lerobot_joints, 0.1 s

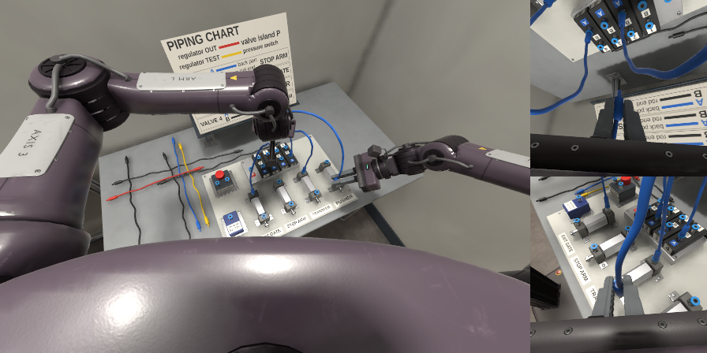R joints 87 77 -121 104 -32 33 -146, 408 -238 987, 5 74 -67, 100 -7 0, 11. L joints 88 14 -95 100 -76 -42 164, 539 -32 1092, 64 -7 -77, 14 99 3, 11. Torso joints 865. Base. Head 0 62. Camera 120 -3 1557, 47 0 -88, 0 -100 0
{"right_j1.pos": 87.1, "right_j2.pos": 77.5, "right_j3.pos": -120.8, "right_j4.pos": 104.2, "right_j5.pos": -32.4, "right_j6.pos": 33.2, "right_j7.pos": -145.8, "right_grip.pos": 10, "left_j1.pos": 88.3, "left_j2.pos": 14.0, "left_j3.pos": -95.2, "left_j4.pos": 100.0, "left_j5.pos": -76.0, "left_j6.pos": -42.0, "left_j7.pos": 164.1, "left_grip.pos": 10, "t1.pos": 865.1, "forward.pos": 0.0, "left.pos": 0.0, "turn_left.pos": 0.0, "pan.pos": 0.1, "tilt.pos": 62.0}

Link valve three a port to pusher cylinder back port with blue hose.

{"right_j1.pos": 88.2, "right_j2.pos": 76.9, "right_j3.pos": -119.6, "right_j4.pos": 98.0, "right_j5.pos": -31.5, "right_j6.pos": 35.7, "right_j7.pos": -142.0, "right_grip.pos": 0, "left_j1.pos": 83.2, "left_j2.pos": 8.5, "left_j3.pos": -96.1, "left_j4.pos": 92.2, "left_j5.pos": -72.9, "left_j6.pos": -46.1, "left_j7.pos": 162.4, "left_grip.pos": 0, "t1.pos": 872.7, "forward.pos": 0.0, "left.pos": -0.1, "turn_left.pos": 0.0, "pan.pos": 0.0, "tilt.pos": 62.0}
